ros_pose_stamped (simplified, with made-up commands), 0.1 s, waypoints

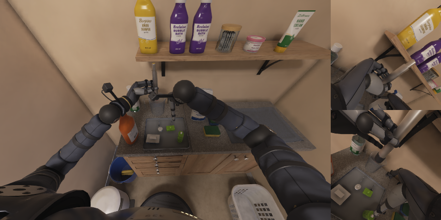R 516 34 1102, 0 0 -100, 97 25 0, 96, tips 15 -12 123, 23 106 124, 6 106 125, -10 40 66, -22 39 60. L 540 122 1222, 43 -90 0, -90 -43 0, 17, tips 14 -31 124, 21 -63 125, 4 -62 125, -12 -62 122, -28 -59 109. Base. Head 8 47. Camera 129 12 1519, 67 10 -74, 14 -99 0
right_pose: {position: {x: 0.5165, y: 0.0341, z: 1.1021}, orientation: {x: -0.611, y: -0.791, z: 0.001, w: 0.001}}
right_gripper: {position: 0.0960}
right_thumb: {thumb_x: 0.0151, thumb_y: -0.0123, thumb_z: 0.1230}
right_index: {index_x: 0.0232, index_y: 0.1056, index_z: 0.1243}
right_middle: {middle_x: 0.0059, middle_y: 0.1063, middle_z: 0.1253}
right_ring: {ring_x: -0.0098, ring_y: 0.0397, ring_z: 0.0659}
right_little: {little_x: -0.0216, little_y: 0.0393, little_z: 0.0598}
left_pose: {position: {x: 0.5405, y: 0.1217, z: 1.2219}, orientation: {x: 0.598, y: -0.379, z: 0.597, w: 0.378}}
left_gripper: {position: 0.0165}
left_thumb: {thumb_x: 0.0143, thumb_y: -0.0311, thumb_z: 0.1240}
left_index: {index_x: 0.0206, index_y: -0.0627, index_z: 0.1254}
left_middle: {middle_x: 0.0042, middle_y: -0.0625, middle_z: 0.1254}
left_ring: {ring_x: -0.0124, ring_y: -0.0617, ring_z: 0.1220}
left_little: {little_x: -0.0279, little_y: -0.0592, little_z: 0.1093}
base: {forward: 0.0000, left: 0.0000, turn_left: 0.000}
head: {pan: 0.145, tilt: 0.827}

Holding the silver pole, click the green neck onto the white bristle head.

right_pose: {position: {x: 0.5172, y: 0.0332, z: 1.1024}, orientation: {x: -0.611, y: -0.791, z: 0.002, w: 0.000}}
right_thumb: {thumb_x: 0.0149, thumb_y: -0.0120, thumb_z: 0.1231}
right_index: {index_x: 0.0226, index_y: 0.1056, index_z: 0.1243}
right_middle: {middle_x: 0.0055, middle_y: 0.1063, middle_z: 0.1253}
right_ring: {ring_x: -0.0098, ring_y: 0.0397, ring_z: 0.0658}
right_little: {little_x: -0.0213, little_y: 0.0385, little_z: 0.0598}
left_pose: {position: {x: 0.5404, y: 0.1217, z: 1.2222}, orientation: {x: 0.598, y: -0.379, z: 0.597, w: 0.377}}
left_gripper: {position: 0.0022}
left_thumb: {thumb_x: 0.0123, thumb_y: -0.0494, thumb_z: 0.1180}
left_index: {index_x: 0.0203, index_y: -0.0523, index_z: 0.1222}
left_middle: {middle_x: 0.0039, middle_y: -0.0561, middle_z: 0.1225}
left_ring: {ring_x: -0.0117, ring_y: -0.0586, ring_z: 0.1211}
